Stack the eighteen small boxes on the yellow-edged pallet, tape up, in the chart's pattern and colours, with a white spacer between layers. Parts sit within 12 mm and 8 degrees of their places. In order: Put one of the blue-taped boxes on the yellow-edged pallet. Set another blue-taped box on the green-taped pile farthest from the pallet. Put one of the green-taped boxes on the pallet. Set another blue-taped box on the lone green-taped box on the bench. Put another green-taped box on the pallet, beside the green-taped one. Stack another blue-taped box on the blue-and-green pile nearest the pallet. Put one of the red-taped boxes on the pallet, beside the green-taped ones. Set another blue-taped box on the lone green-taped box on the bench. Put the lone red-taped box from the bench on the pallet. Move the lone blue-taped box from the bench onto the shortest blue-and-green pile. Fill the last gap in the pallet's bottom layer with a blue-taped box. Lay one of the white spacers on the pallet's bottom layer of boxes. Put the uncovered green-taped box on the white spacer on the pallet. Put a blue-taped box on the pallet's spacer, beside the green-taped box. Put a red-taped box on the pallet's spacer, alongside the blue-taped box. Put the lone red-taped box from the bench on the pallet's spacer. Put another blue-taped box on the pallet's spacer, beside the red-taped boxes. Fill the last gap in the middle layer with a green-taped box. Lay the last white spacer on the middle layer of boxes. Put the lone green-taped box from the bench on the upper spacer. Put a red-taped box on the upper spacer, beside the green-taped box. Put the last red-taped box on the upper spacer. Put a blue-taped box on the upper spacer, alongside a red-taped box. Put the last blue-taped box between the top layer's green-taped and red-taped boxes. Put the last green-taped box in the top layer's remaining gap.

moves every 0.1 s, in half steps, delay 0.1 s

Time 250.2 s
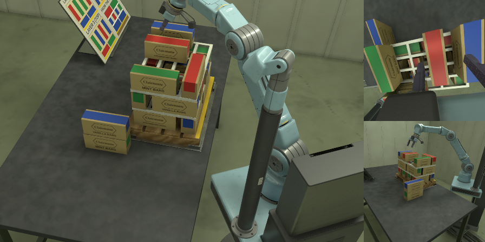C545 R485737607460591508520500598072e556701539

R438506420498500491500
R438510420498500491500
R436516417498500491500
R438520420498500491500
R438524420498500491500
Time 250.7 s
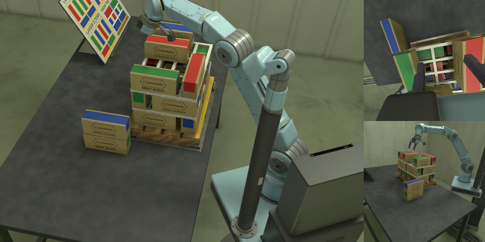C545 R470740587467594507520500598072e549700531

R438530420498498491500
R441534423498498493500
R442538425498500493500
R442544425498500491500
R444550428498500491500
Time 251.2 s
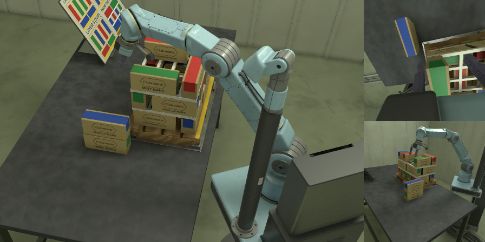C545 R453749565474596505520500598072e538704522

R446558433498500493500
R448564435500500494500
R454570441500500494500
R459576447499500496500
R464586452499500496500e462536474
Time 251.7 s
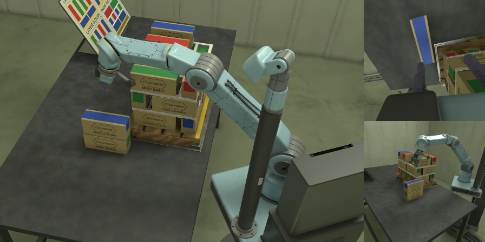C545 R439766548481598504520500598072e526713515

R473592463
R482590476499498498500
R491576489
R495556495500500500500
R499526496
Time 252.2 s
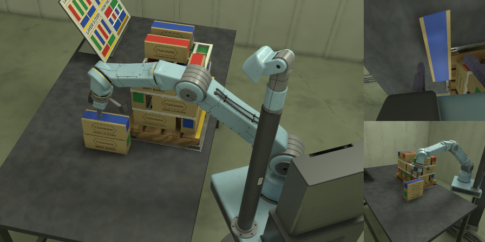C545 R433789540483599503519500598072e518721512

hold
hold
hold
hold
R501520504
R502540507
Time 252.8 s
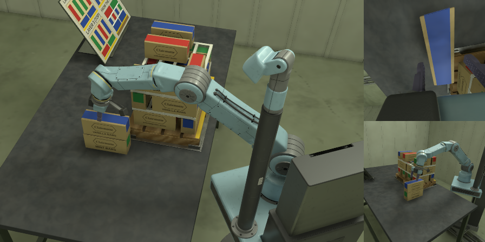C545 R433791540483598503519500598072e517722512

R503548505
R503546503
R502540507
R502532509
R501516504
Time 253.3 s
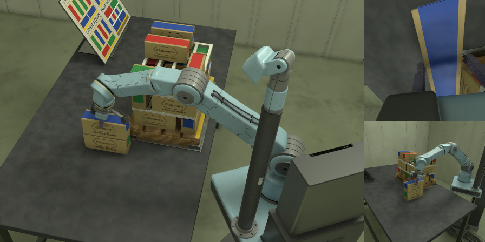C545 R434803542483598503519500598072e515726514

hold
hold
hold
R500500500500500500460
R500500500500500500460
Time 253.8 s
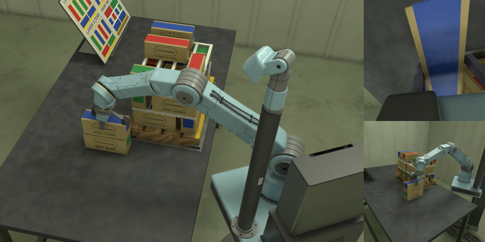C545 R434805542483598503519500598071e515726514

R500500500500500500460
R500500500500500500460
R500500500500502500490
R500500500500502500490
R500496500500500500490
R500472500
